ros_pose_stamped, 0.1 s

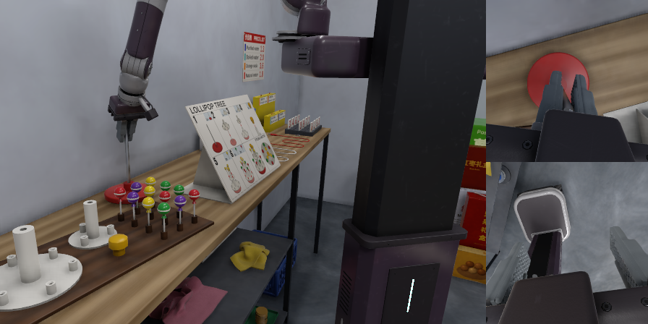R 330 -248 323, 0 0 -100, 0 -100 0, 94. L 275 616 179, 41 22 -89, 48 -88 1, 14. Base. Camera -768 512 401, 93 -22 -28, -22 -98 3
right_pose: {position: {x: 0.3300, y: -0.2476, z: 0.3228}, orientation: {x: 1.000, y: 0.000, z: -0.001, w: 0.001}}
right_gripper: {position: 0.0940}
left_pose: {position: {x: 0.2755, y: 0.6159, z: 0.1787}, orientation: {x: -0.941, y: -0.242, z: -0.231, w: 0.056}}
left_gripper: {position: 0.0141}
base: {forward: 0.0000, left: 0.0000, turn_left: 0.000}

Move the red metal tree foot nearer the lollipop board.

right_pose: {position: {x: 0.3295, y: -0.2485, z: 0.3228}, orientation: {x: 1.000, y: 0.000, z: -0.001, w: 0.000}}
left_pose: {position: {x: 0.2734, y: 0.6140, z: 0.1776}, orientation: {x: -0.941, y: -0.242, z: -0.230, w: 0.056}}
left_gripper: {position: 0.0004}
